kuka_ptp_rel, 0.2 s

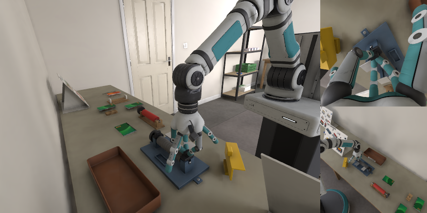R joints -14 31 95 0 53 84, 611 135 92, 0 0 -100, 34 -94 0, 9, tips 0 -12 145, 108 -35 133, 6 11 145, -6 11 146, -107 -34 134. Torso joints 606. Base. Camera 794 523 421, -23 -90 -36, -96 26 -6

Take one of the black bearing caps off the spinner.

PTP_REL {A1 1.25, A2 -1.94, A3 -0.68, A4 0.02, A5 2.62, A6 -1.26}
GRIP(20.0)
SET_index({index_x -3.6, index_y 1.4, index_z 3.0})
SET_little({little_x 4.4, little_y 1.5, little_z 3.8})
